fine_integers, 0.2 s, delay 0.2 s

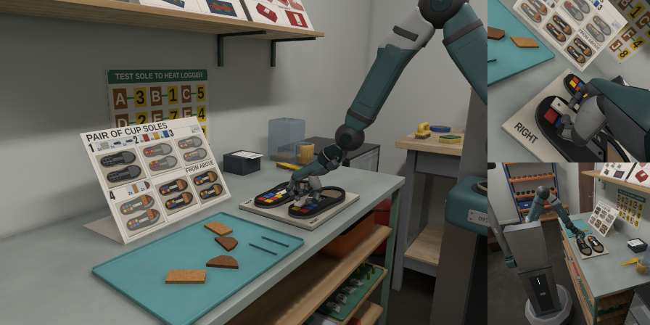R 150 -463 42, 5 0 -100, 9 -100 0, 7, tips 18 31 106, 18 62 108, 6 44 64. Base. Camera 1005 53 422, -73 -63 -25, -66 76 0
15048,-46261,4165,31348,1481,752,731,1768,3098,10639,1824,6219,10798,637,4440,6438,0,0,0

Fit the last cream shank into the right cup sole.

13060,-46178,4052,31398,970,646,0,1769,3378,10486,1881,5847,10641,639,4442,6428,-4,0,0
